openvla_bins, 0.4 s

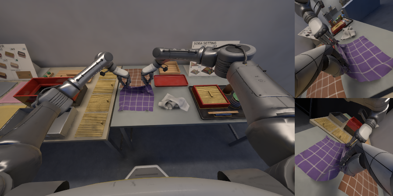R -1 -114 764, -1 65 76, -100 3 -4, 0, tips 18 44 133, 24 59 135, 6 52 134, -11 52 132. L -167 -96 776, 0 64 77, -100 4 -3, 0, tips 18 -47 133, 25 -61 136, 6 -58 136, -11 -54 131. Base. Head -3 50. Camera 1453, 0 -64 -77

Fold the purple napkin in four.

128 126 153 129 128 128 0 128 128 128 128 128 128 128 128 128 128 128 128 128 128 149 128 128 128 0 128 127 128 128 128 128 128 128 128 128 129 128 128 128 128 128 128
